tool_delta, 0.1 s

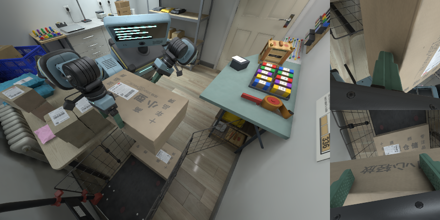R -224 393 275, 11 98 -15, -81 18 56, 104. L -72 389 513, -62 75 -24, -56 -64 -53, 0. Base. Camera 1490, -1 77 64, 100 2 0

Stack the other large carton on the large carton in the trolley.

R488499492501501500499 L498512502494501502500 B512502507
